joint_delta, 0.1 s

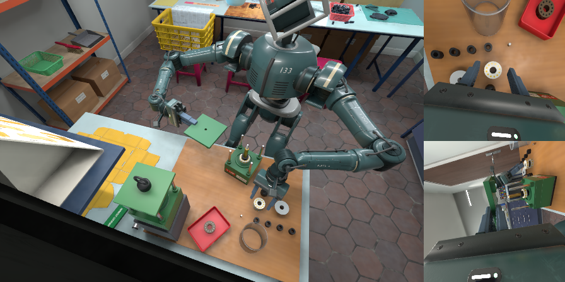R joints 70 57 -75 92 -10 58 -2, 478 -121 248, -4 100 -1, 0 -1 -100, 9. L joints 84 54 -90 109 64 -74 -122, 521 237 87, 40 1 -91, 0 -100 -1, 61. Torso joints 346. Base. Camera 823 243 816, -46 -37 -81, -61 79 -1

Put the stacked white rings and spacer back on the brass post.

R499500501500502500499491 L492499497499490509503500 B500500500
